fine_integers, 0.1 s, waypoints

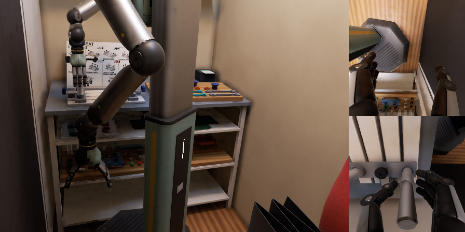R 494 -88 916, 1 -1 -100, -81 59 -1, 40, tips 0 -29 144, 23 28 147, 0 28 146, -23 27 146. L 75 251 671, 0 2 -100, 66 75 1, 126, tips 0 76 145, 23 -74 147, 0 -74 147, -23 -74 147. Base. Camera -645 889 1301, 47 -81 -35, -85 -52 6
49404,-8790,91625,-14246,27982,-132,3971,0,-2936,14449,2303,2804,14665,0,2805,14649,-2303,2744,14621,7479,25149,67076,-11113,-29265,-306,12610,0,7572,14487,2303,-7405,14655,0,-7405,14655,-2303,-7405,14655,0,0,0

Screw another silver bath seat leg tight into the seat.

49514,-8529,91686,-25303,18722,-209,4004,0,-2879,14438,2303,2777,14625,0,2786,14651,-2303,2697,14573,7475,25146,67084,-11217,-29254,-293,12610,0,7576,14485,2303,-7410,14652,0,-7410,14652,-2303,-7410,14652,-17,-8,3
